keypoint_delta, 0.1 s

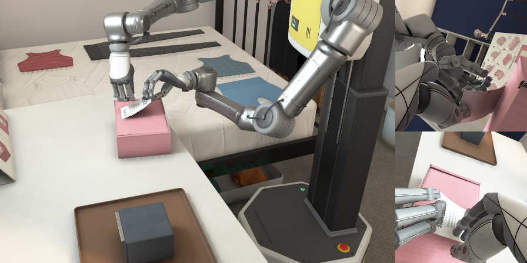R -218 669 1374, 12 95 29, -9 31 -95, 14, tips 16 36 134, 25 65 136, 6 66 135, -11 66 131. L -155 667 1345, -54 43 -72, 65 76 -3, 0, tips 18 -46 134, 25 -59 134, 7 -57 135, -11 -54 131. Base. Camera 1578, 0 51 86, 100 -1 0

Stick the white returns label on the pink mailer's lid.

R510511479500499504499501495t500500500i500500500m500500500r500501500 L500507500515516502506512501t496489496i499507497m500505498 B500500500
